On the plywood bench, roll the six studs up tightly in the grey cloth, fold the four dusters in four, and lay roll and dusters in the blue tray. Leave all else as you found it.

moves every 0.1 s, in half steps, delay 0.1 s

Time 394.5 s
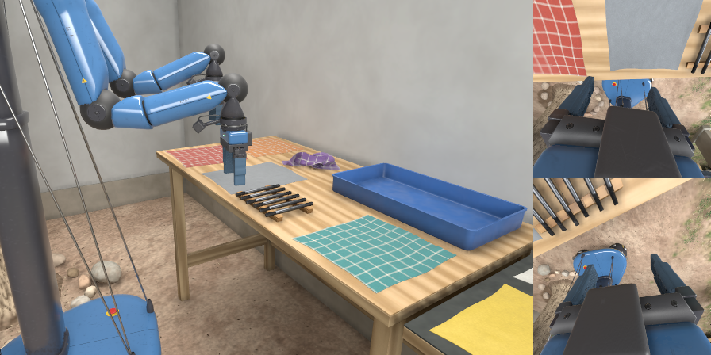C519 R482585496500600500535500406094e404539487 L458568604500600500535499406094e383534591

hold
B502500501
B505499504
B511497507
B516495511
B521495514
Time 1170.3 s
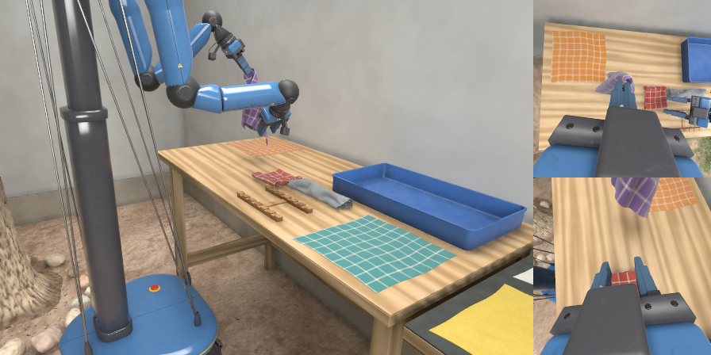C519 R503576600472569567586487549043e443533536 L486527651557579521543493410002e392532627

R488504499503498507500 L500500500487482495500
R488502499502498505500 L501500502488482497500
R488502499502498505500 L500500500489484496500
R491502500504498505500 L500500500489488496500
R493502499 L500500500492490497500
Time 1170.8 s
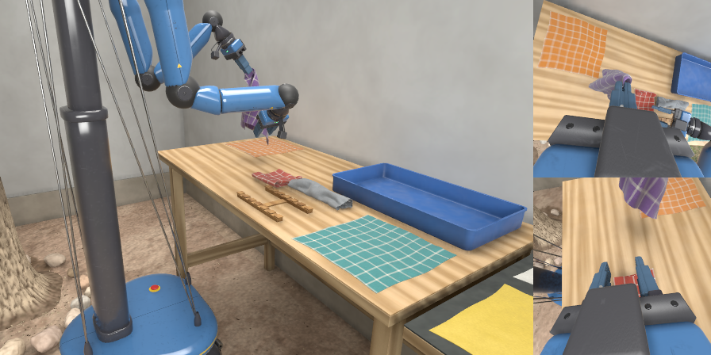C519 R500577600467565569586491550045e443533536 L486528651557579521556481420002e392532627

R493500499501498502500 L500498500495490498500
L500498500
L500500500497498499500
R500500500 L500500500
hold
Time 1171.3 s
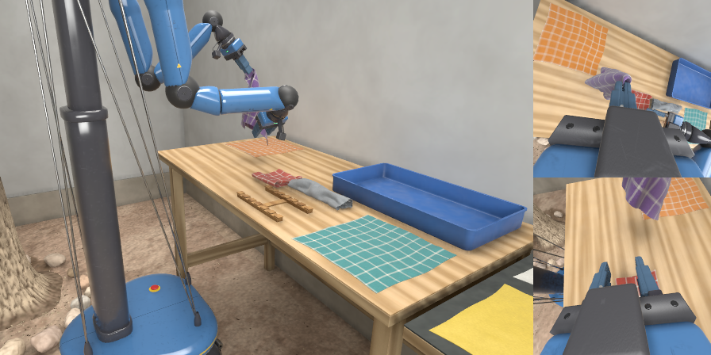C519 R499577600465564569586492551045e443533536 L486527651557579521560476424002e392532627

hold
hold
hold
hold
hold
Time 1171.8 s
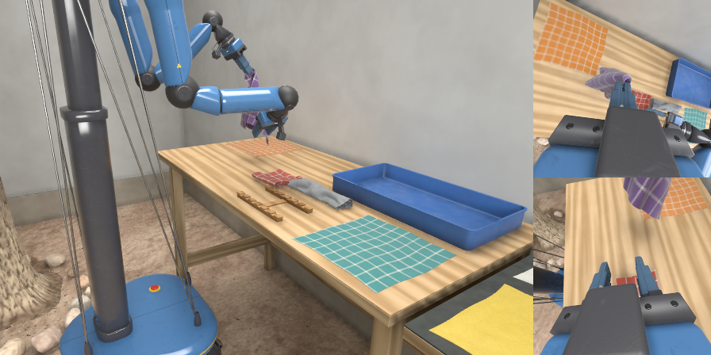C519 R499577600465564569586492551045e443533536 L486527651557579521560476424002e392532627

hold
L498500501497498499500
L498500501492494497500
L498498501489490496500
L497498499489490496500
L497500499487488495500
L498500501484486494500
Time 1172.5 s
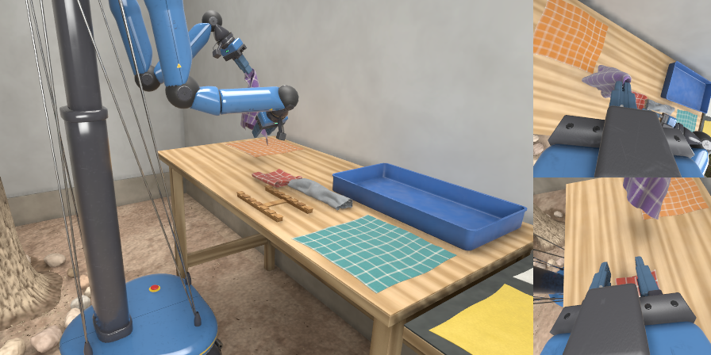C519 R499577600465564569586492551045e443533536 L486527651558579519564470429002e392532627

L498498501482484493500
L498500501480482494500
L497500499480482494500
L496500500480482494500
L496500502477482493500
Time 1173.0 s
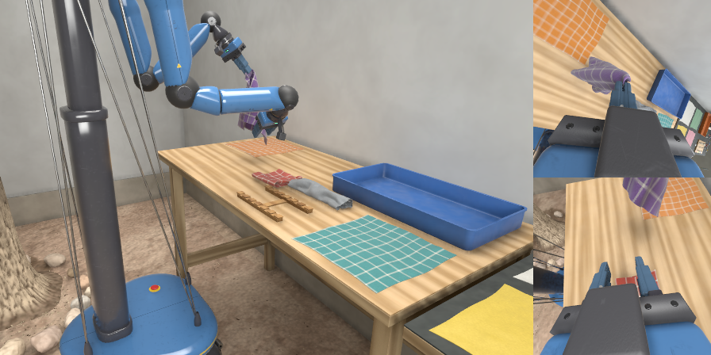C519 R499577600465564569586492551045e443533536 L485527651560579514572455447002e391532628

L496500502475480493500
L496500500475480493500
L496500500475480493500
L496500502476480495500
L498498501476480495500
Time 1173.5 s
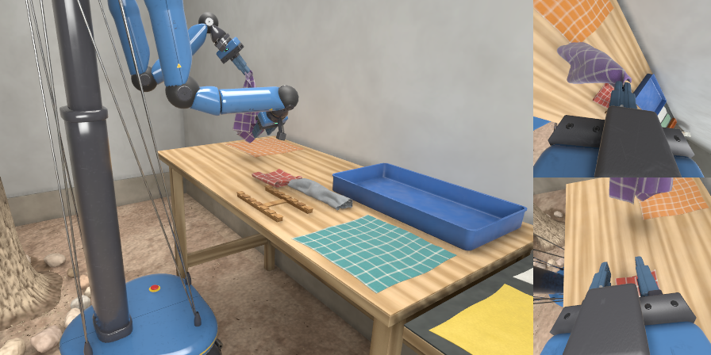C519 R499577600465564569586492551045e443533536 L484528651563577508576441473002e388533628

L498498501476480495500
L496500502478482494500
L496500500479484496500
L496500500479484496500
L498500501481484497500
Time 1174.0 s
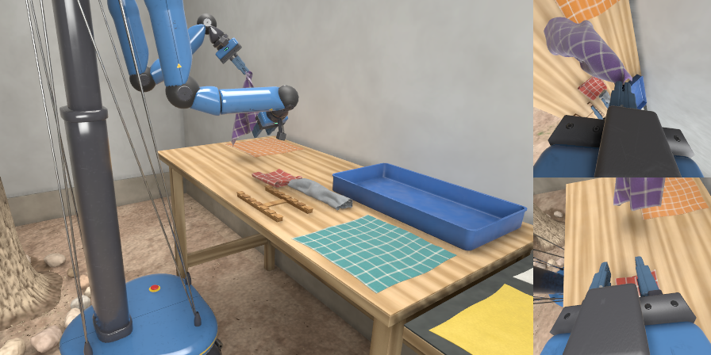C519 R499577600465564569586492551045e443533536 L483527651565576502576435500002e387533628

L498500501481486497500
L498498501484488498500
L497498499487488499500
L497500499488490499500
L498500501490494498500
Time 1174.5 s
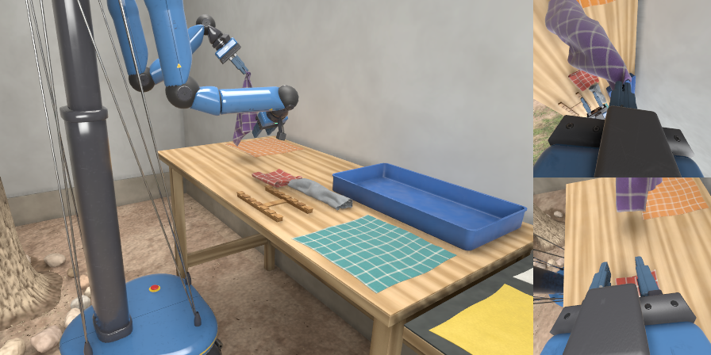C519 R499577600465564569586492551045e443533536 L483527652567575498573435521002e386533628

hold
hold
hold
hold
hold
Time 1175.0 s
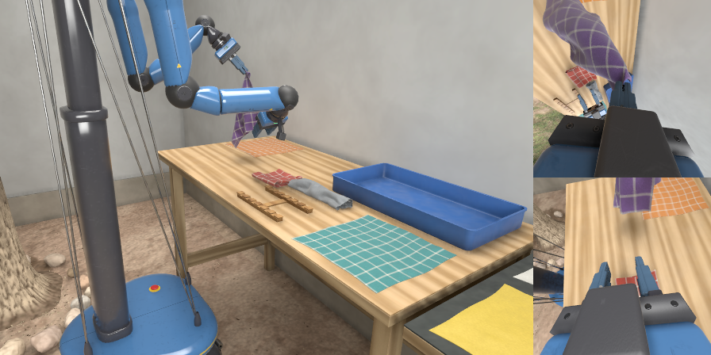C519 R499577600465564569586492551045e443533536 L483527652567574497572435526002e385533628

hold
hold
hold
hold
hold
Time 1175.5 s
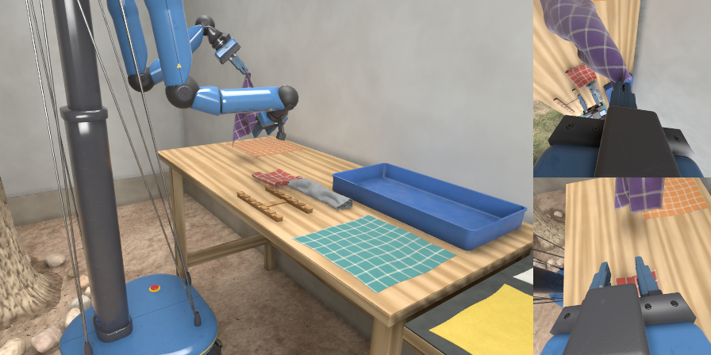C519 R499577600465564569586492551045e443533536 L483527652567574497572435526002e385533628

hold
hold
hold
hold
hold
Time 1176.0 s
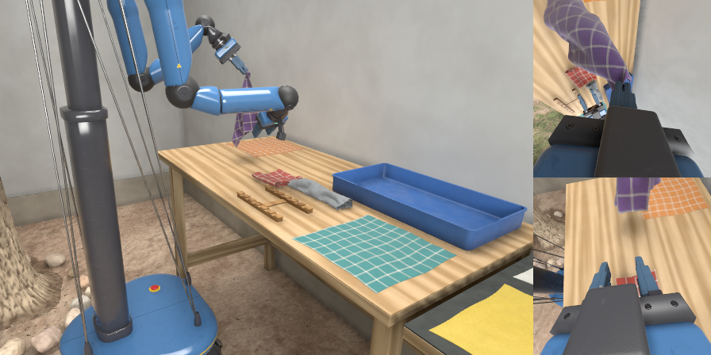C519 R499577600465564569586492551045e443533536 L483527652567574497572435526002e385533628

hold
hold
hold
hold
hold
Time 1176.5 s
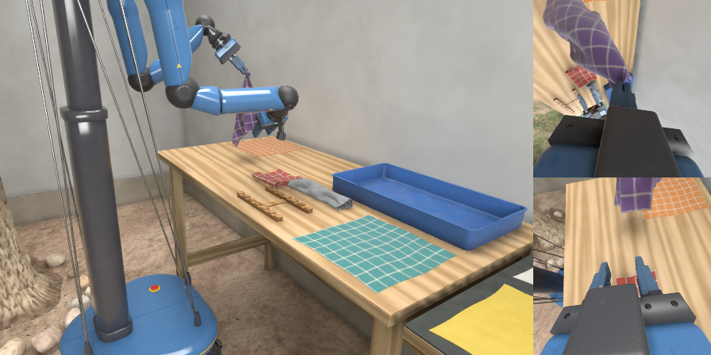C519 R499577600465564569586492551045e443533536 L483527652567574497572435526002e385533628

hold
hold
hold
hold
hold
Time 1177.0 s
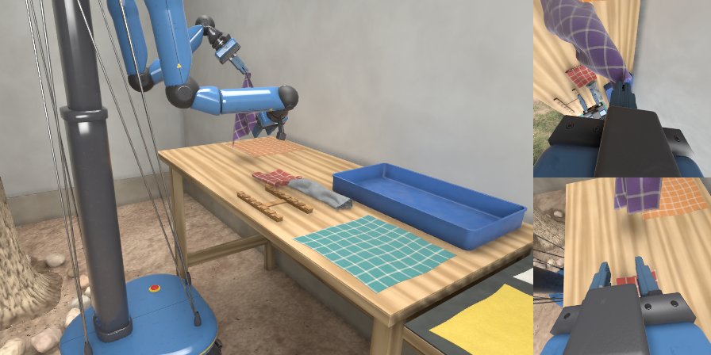C519 R499577600465564569586492551045e443533536 L483527652567574497572435526002e385533628

hold
hold
hold
hold
hold
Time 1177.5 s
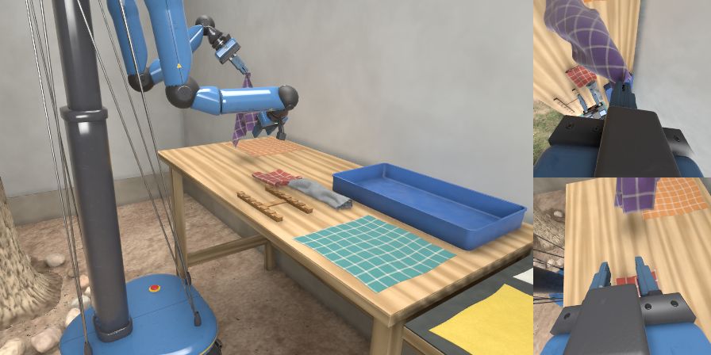C519 R499577600465564569586492551045e443533536 L483527652567574497572435526002e385533628

hold
hold
hold
hold
hold
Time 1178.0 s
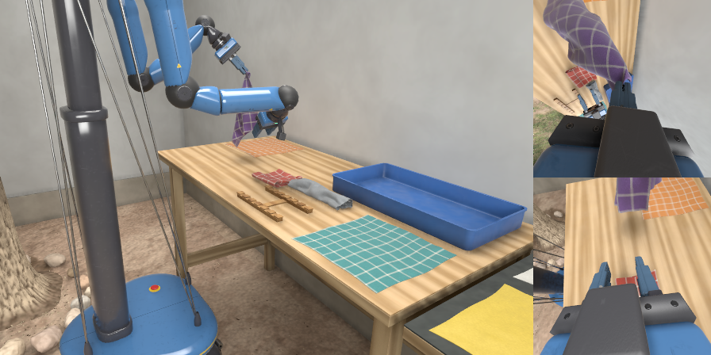C519 R499577600465564569586492551045e443533536 L483527652567574497572435526002e385533628

hold
hold
hold
hold
hold
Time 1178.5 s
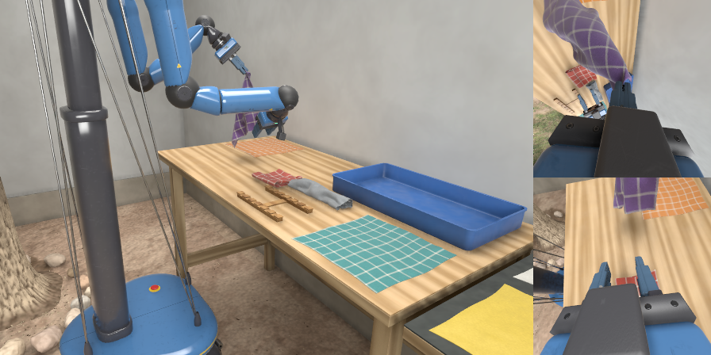C519 R499577600465564569586492551045e443533536 L483527652567574497572435526002e385533628

hold
hold
hold
hold
hold
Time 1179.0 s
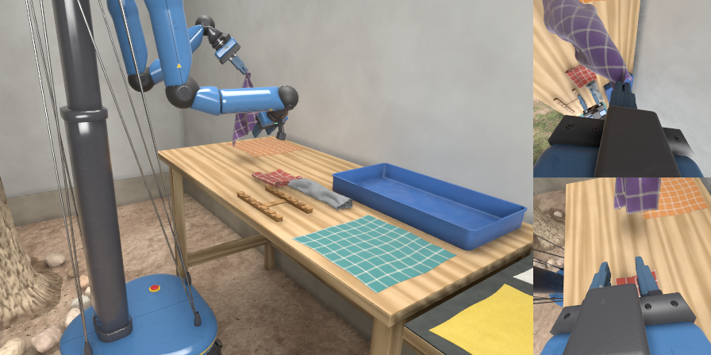C519 R499577600465564569586492551045e443533536 L483527652567574497572435526002e385533628

hold
hold
hold
hold
hold
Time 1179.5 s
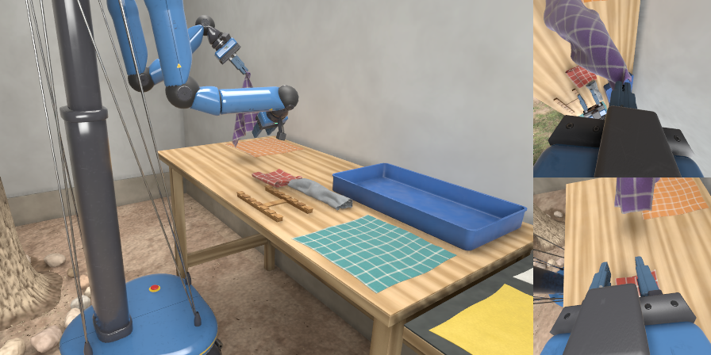C519 R499577600465564569586492551045e443533536 L483527652567574497572435526002e385533628

hold
hold
hold
hold
hold
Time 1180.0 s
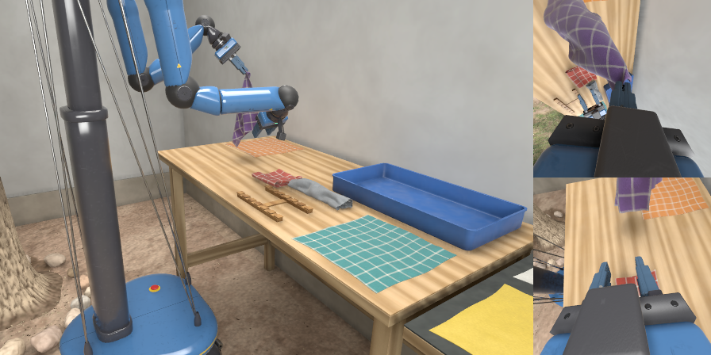C519 R499577600465564569586492551045e443533536 L483527652567574497572435526002e385533628

hold
hold
hold
hold
hold
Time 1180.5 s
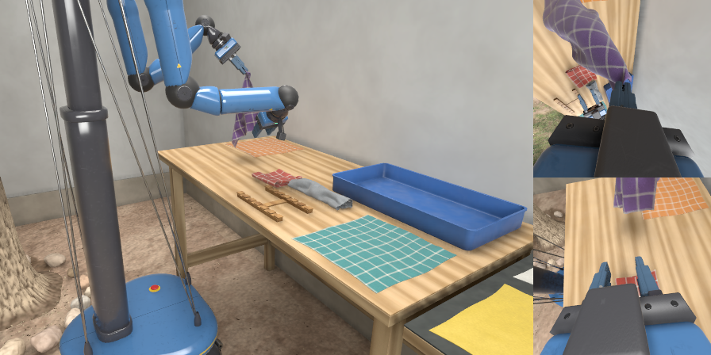C519 R499577600465564569586492551045e443533536 L483527652567574497572435526002e385533628

R499500503 L499500498
R500500504500498500500 L499502498501504502500
R499498507498496501500 L499502498501506502500
R500498509498494501500 L498502501499508503500
R500500509498494501500 L498504501499510503500
